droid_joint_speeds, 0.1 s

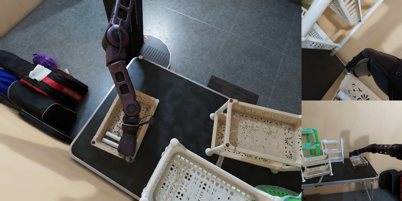R joints 71 75 -100 39 -150 26 -90, 421 -783 764, 19 -45 -87, 33 -81 48, 0, tips 13 38 103, 21 42 105, 5 41 105, -8 34 52, -17 33 47. Torso joints 490. Camera 506 -802 1475, -18 35 -92, 88 48 1

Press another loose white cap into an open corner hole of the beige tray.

[-0.09, -0.13, -0.01, -0.21, 0.06, -0.11, 0.01, 1.00, -0.004, 0.022, -0.005, 0.000, 0.000, 0.000, 0.003, -0.013, -0.008, -0.005, 0.004, -0.010, 0.000, 0.000, 0.000, 0.000]
